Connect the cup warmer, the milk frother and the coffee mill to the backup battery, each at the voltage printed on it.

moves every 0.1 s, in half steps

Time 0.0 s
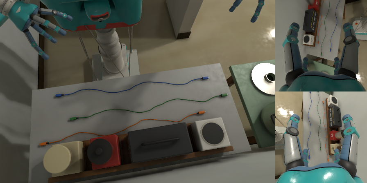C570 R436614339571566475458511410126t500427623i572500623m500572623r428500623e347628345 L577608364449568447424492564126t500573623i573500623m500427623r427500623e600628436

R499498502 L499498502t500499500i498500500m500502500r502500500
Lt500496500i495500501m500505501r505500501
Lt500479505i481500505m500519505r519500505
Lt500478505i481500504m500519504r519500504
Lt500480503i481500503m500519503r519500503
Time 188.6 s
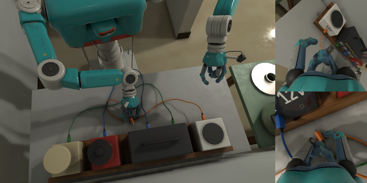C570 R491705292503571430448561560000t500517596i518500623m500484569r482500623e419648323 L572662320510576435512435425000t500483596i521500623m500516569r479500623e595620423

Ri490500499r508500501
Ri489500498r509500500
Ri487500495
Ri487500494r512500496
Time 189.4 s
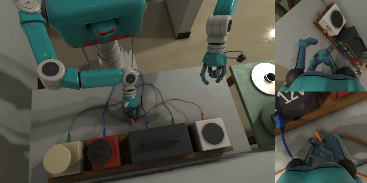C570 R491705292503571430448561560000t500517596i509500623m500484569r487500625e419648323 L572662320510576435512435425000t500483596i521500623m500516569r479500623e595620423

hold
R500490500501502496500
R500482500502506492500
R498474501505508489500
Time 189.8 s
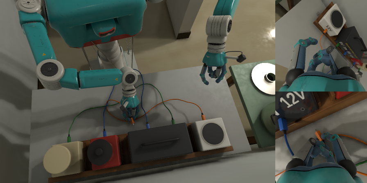C570 R491703292504572431452562562000t500517596i509500623m500484569r487500625e419648323 L572662320510576435512435425000t500483596i521500623m500516569r479500623e595620423

R498470501506510485500
R499468502507512481500
R501470504508512479500
R498470506507514481500
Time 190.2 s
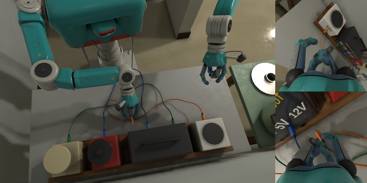C570 R491697292508575434465564568000t500517596i509500623m500484569r487500625e415646321 L572662320510576435512435425000t500483596i521500623m500516569r479500623e595620423

R496472505507514481500
R499476504507512481500
R499480504506510485500
R499484504505506491500
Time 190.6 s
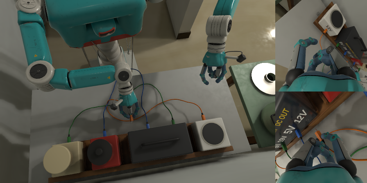C570 R491692293512577437481564575000t500517596i509500623m500484569r487500625e413646320 L572662320510576435512435425000t500483596i521500623m500516569r479500623e595620423

R499488504502504492500
hold
hold
hold
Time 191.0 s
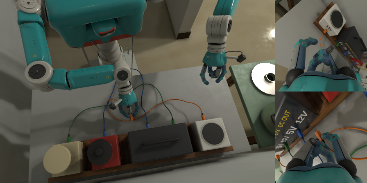C570 R490691293513577438484564575000t500517596i509500623m500484569r487500625e412646320 L572662320510576435512435425000t500483596i521500623m500516569r479500623e595620423

hold
hold
hold
hold
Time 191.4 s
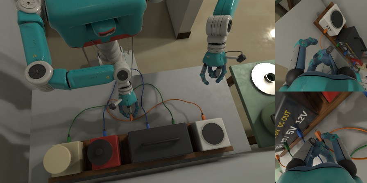C570 R490691293513577438484564575000t500517596i509500623m500484569r487500625e412646320 L572662320510576435512435425000t500483596i521500623m500516569r479500623e595620423

R506498487
R511500474
R512502470
R512502472
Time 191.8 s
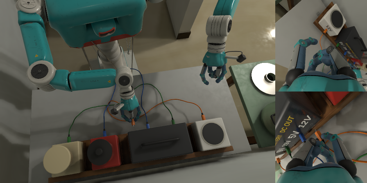C570 R493692288513577438484564576000t500517596i509500623m500484569r487500625e413646321 L572662320510576435512435425000t500483596i521500623m500516569r479500623e595620423

R508500479
R505498489
hold
R500496500
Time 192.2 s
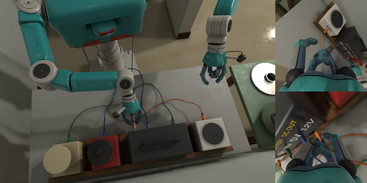C570 R494693285513577438484564575000t500517596i509500623m500484569r487500625e415646321 L572662320510576435512435425000t500483596i521500623m500516569r479500623e595620423

hold
hold
hold
hold
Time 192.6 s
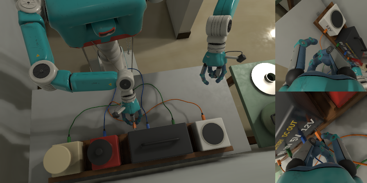C570 R494692285513577438484564575000t500517596i509500623m500484569r487500625e415646321 L572662320510576435512435425000t500483596i521500623m500516569r479500623e595620423

hold
hold
hold
R501498498
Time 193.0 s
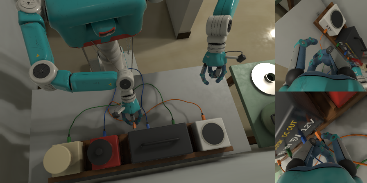C570 R494692285513577438484564575000t500517596i509500623m500484569r487500625e415646321 L572662320510576435512435425000t500483596i521500623m500516569r479500623e595620423

R502498494
R502498494
R502498494
R501500496
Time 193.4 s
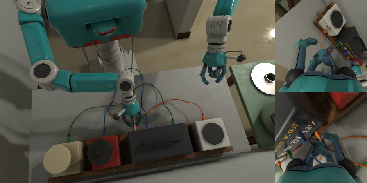C570 R494693283513577438484564575000t500517596i509500623m500484569r487500625e415647321 L572662320510576435512435425000t500483596i521500623m500516569r479500623e595620423

R503500497
R503500497
R502500499
R501498498
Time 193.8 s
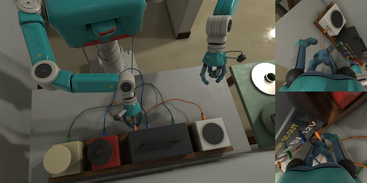C570 R495694283513577438484564575000t500517596i509500623m500484569r487500625e416647322 L572662320510576435512435425000t500483596i521500623m500516569r479500623e595620423

R499498496 Lm500500508
hold
hold
hold
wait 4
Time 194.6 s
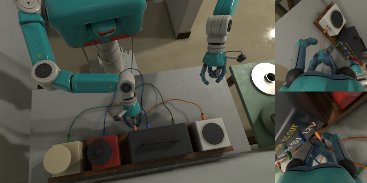C570 R495694282513577438484564575000t500517596i509500623m500484569r487500625e416647322 L572662320510576435512435425000t500483596i521500623m500516569r479500623e595620423

R499496498
R499496496
hold
hold
hold
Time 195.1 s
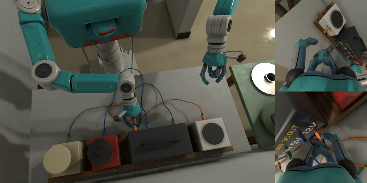C570 R495694282513577438484563576000t500518596i509500623m500484569r487500625e416647322 L572662320510576435512435425000t500483596i521500623m500516569r479500623e595620423

hold
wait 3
R500496494
R500494492
R500492492
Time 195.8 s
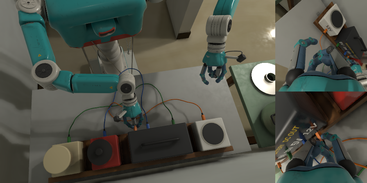C570 R495693282513577438484563576000t500517596i508500623m500484569r487500625e416647322 L572662320510576435512435425000t500483596i521500623m500516569r479500623e595620423

hold
R498494493
R498496493
R500498494
R502500494
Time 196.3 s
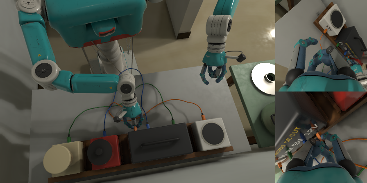C570 R495693281513577438484563576000t500518596i508500623m500484569r487500625e416647322 L572662320510576435512435425000t500483596i521500623m500516569r479500623e595620423

R502502494
R502502494
R502502494
hold
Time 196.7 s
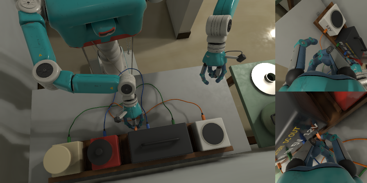C570 R496694281513577438484563576000t500517596i508500622m500484569r487500625e417647322 L572662321510576435512434425000t500483596i521500623m500516569r479500623e595620423

R498498499
R496494505
hold
hold
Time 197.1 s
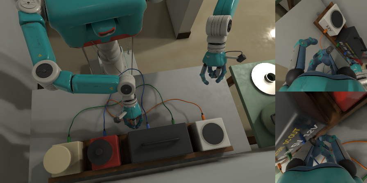C570 R495694281513577438484564575000t500518596i502500620m500484569r493500623e417647322 L572662320510576435512435425000t500483596i521500623m500516569r479500623e595620423

hold
hold
hold
hold
Ri510500503r493500500
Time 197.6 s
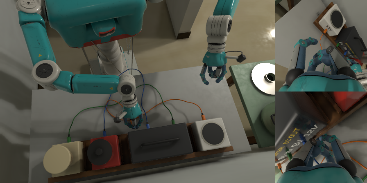C570 R495694281513577438484564575000t500517596i502500620m500484569r493500623e417647322 L572662320510576435512435425000t500483596i521500623m500516569r479500623e595620423

Ri508500500r492500500
Ri508500501r492500500
Ri510500501r491500500
Ri512500503r491500501
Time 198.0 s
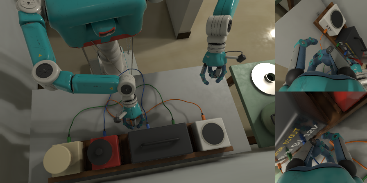C570 R495694281513577438484564575000t500518596i510500621m500484569r486500623e417647322 L572662320510576435512435425000t500483596i521500623m500516569r479500623e595620423

Ri510500502
hold
hold
hold
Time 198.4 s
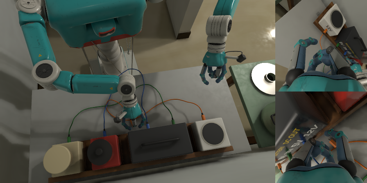C570 R495694281513577438484564575000t500518596i521500623m500484569r479500623e417647322 L572662320510576435512435425000t500483596i521500623m500516569r479500623e595620423

R495500509500496500500
R490502520500492500500
R482504526498488499500
R479506532498484499500e460498487
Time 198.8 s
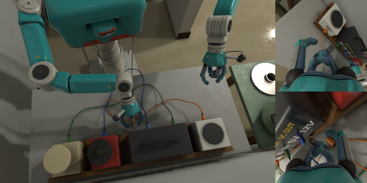C570 R493695284517577438480564574000t500517596i521500623m500484569r478500623e412648320 L572662320510576435512435425000t500483596i521500623m500516569r479500623e595620423

R478508533498482499500
R480508536498482499500
R481508532498486499500
R484506527498488499500
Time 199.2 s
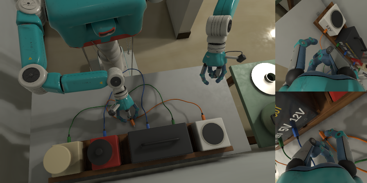C570 R489697291525576440471565570000t500518596i521500623m500484569r478500623e404648318 L572662320510576435512435425000t500483596i521500623m500516569r479500623e595620423

R489502518500490500500
R492500512500494500500
hold
hold
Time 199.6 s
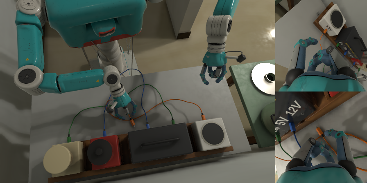C570 R487698294528576441468565568000t500517596i521500623m500484569r478500623e401649317 L572662320510576435512435425000t500483596i521500623m500516569r479500623e595620423

hold
R499498502
hold
hold
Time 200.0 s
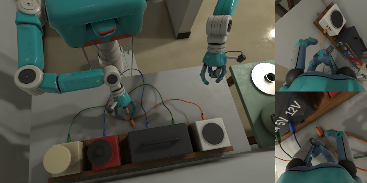C570 R487698294528576441468565568000t500517596i521500623m500484569r478500623e401649317 L572662320510576435512435425000t500483596i521500623m500516569r479500623e595620423

hold
R502498499496498505500
R507500496494498513500
R510504492490500520500
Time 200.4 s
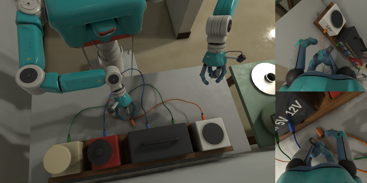C570 R488698294525576440464565567000t500518596i521500623m500484569r478500623e404648318 L572662320510576435512435425000t500483596i521500623m500516569r479500623e595620423

R513508491487500525500
R515506492486500527500
R513506491489500526500
R510506492490498522500
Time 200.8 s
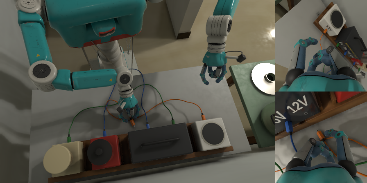C570 R490700291512573433453563561000t500517596i521500623m500484569r478500623e415646321 L572662320510576435512435425000t500483596i521500623m500516569r479500623e595620423

R510504494491498518500
R507502496492500514500
R505500497495500509500
R502500501497500503500
